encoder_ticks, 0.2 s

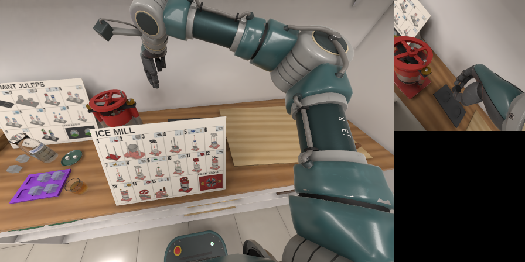R joints 110 21 -86 88 81 -78 52, 583 68 321, -2 1 -100, 95 32 -2, 14, tips 14 33 125, 24 62 125, 6 62 125, -10 43 56, -22 42 51. Torso joints 638. Base. Head -9 49. Camera 131 -14 556, 65 -10 -75, -15 -99 0
3298,2284,1072,3054,2967,1159,2639,14,14,33,125,24,62,125,6,62,125,-10,43,56,-22,42,51,638,0,0,2048,1950,2602

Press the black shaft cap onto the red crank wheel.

3293,2203,1098,2976,3000,1186,2544,0,16,48,120,23,55,124,6,55,123,-11,43,55,-21,41,52,639,0,0,2048,1950,2601
